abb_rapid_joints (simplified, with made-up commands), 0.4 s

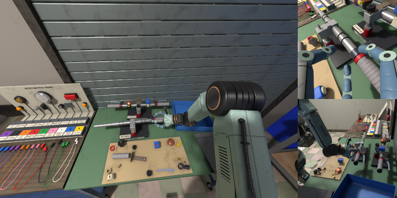R joints 7 38 110 91 61 -22, 522 151 144, 32 83 -45, 60 -55 -58, 52, tips 0 -34 146, 29 17 147, -29 17 147. Torso joints 279. Base. Camera 56 207 740, 77 -2 -64, -3 -100 0
MoveAbsJ [7.0,38.2,110.2,91.2,60.6,-21.9], v10, fine, tool0;
g_MoveTo 52.0;
Set_thumb [0.0,-34.1,146.4];
Set_index [29.5,17.3,146.5];
Set_middle [-29.2,16.8,146.9];
Set_torso [279.1];
Set_base [0.0,0.0,0.0];

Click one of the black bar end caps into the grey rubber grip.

MoveAbsJ [6.6,42.4,105.1,91.0,60.4,-20.9], v80, fine, tool0;
g_MoveTo 52.4;
Set_thumb [0.0,-33.4,146.5];
Set_index [29.5,17.4,146.5];
Set_middle [-29.0,16.9,147.0];
Set_base [0.0,0.1,0.0];
